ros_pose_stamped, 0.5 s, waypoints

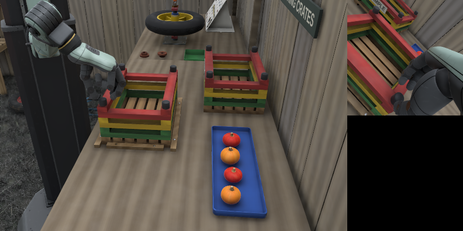R 368 117 1026, 0 0 -100, 24 97 0, 34, tips 19 30 149, 31 82 150, 8 83 150, -13 50 72. Base. Camera 1262 -60 1483, -78 35 -52, 41 91 0
pose: {position: {x: 0.3684, y: 0.1168, z: 1.0264}, orientation: {x: 0.122, y: 0.993, z: 0.000, w: 0.001}}
gripper: {position: 0.0337}
thumb: {thumb_x: 0.0187, thumb_y: 0.0300, thumb_z: 0.1486}
index: {index_x: 0.0312, index_y: 0.0824, index_z: 0.1496}
middle: {middle_x: 0.0076, middle_y: 0.0831, middle_z: 0.1496}
ring: {ring_x: -0.0134, ring_y: 0.0496, ring_z: 0.0720}
base: {forward: 0.0000, left: 0.0000, turn_left: 0.000}

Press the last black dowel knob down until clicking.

pose: {position: {x: 0.3753, y: 0.1399, z: 1.0241}, orientation: {x: 0.121, y: 0.993, z: 0.000, w: 0.000}}
gripper: {position: 0.0360}
thumb: {thumb_x: 0.0197, thumb_y: 0.0288, thumb_z: 0.1486}
index: {index_x: 0.0312, index_y: 0.0838, index_z: 0.1496}
middle: {middle_x: 0.0076, middle_y: 0.0833, middle_z: 0.1496}
ring: {ring_x: -0.0134, ring_y: 0.0485, ring_z: 0.0793}
